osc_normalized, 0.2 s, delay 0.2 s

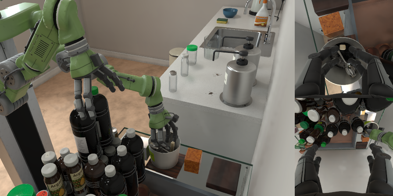R 678 -184 427, 34 0 -94, 0 100 0, 126, tips 18 -74 147, 18 74 147, -18 74 147, -18 -74 147. L 787 32 109, 31 -8 -95, -22 -97 0, 24, tips 19 19 146, 18 -20 147, -18 -20 146, -18 20 147. Camera 1072 -664 830, -39 74 -55, 90 44 -4

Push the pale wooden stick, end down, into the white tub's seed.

[0.000, 0.000, 0.000, 0.000, 0.000, 0.000, -1.00, 0.000, 0.000, 0.000, 0.000, 0.000, 0.000, 0.000, 0.000, 0.000, 0.000, 0.000, 0.000, -0.025, -0.001, 0.121, 0.000, 0.000, 0.000, 0.62, 0.000, 0.000, 0.000, 0.000, 0.000, 0.000, 0.000, 0.000, 0.000, 0.000, 0.000, 0.000]
